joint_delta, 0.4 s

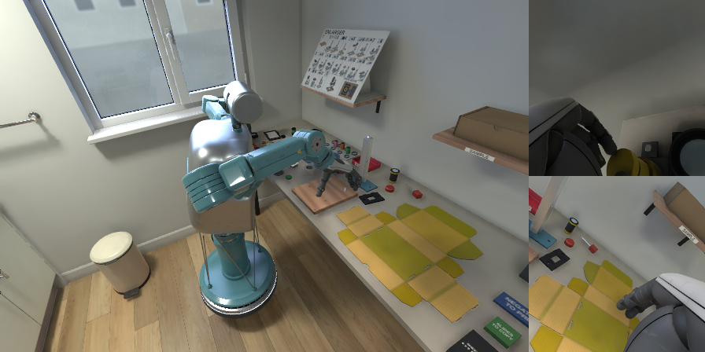R joints 58 132 -19 132 118 -56 23, 381 -386 1042, 0 0 -100, 100 0 0, 96, tips 15 -12 123, 21 106 124, 4 106 125. L joints 80 110 -81 108 69 -101 140, 249 650 813, 0 1 -100, 76 -65 0, 11, tips 17 -28 105, 18 -66 106, 6 -43 74. Torso joints 157. Base. Camera 49 -941 1541, 15 81 -57, 97 -25 -9

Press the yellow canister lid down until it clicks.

R494501510501501500505500 L491491476489499532508501t500500500i499499501m500500501 B500500500
